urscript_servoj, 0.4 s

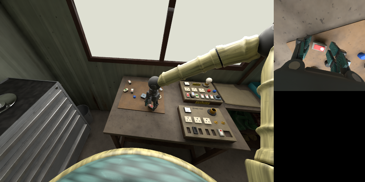R joints 116 19 45 114 102 48 -69, 628 -13 46, 0 1 -100, 52 86 1, 59. Torso joints 640. Base. Camera 130 13 691, 70 12 -71, 17 -99 0
servoj([2.0311, 0.3397, 0.7825, 1.9950, 1.7881, 0.8438, -1.2009])
rq_move(120)
set_torso([0.640])
set_base([0.000, 0.000, 0.0000])

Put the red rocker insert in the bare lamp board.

servoj([2.0308, 0.3411, 0.7828, 1.9964, 1.7869, 0.8441, -1.2090])
rq_move(182)
